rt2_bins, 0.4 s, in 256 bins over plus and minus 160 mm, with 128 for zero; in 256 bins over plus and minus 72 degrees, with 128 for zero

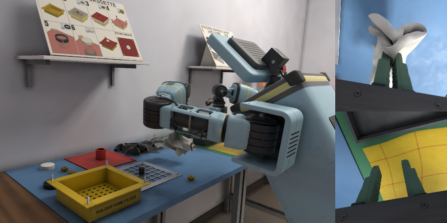R 543 -285 103, -1 -1 -100, 0 -100 1, 34. L 529 60 114, 0 0 -100, 7 -100 0, 6. Base. Camera -237 998 410, 66 -74 -15, -74 -67 4

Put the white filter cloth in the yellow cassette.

0 128 128 128 128 128 128 177 124 140 139 128 128 128 241 128 128 128
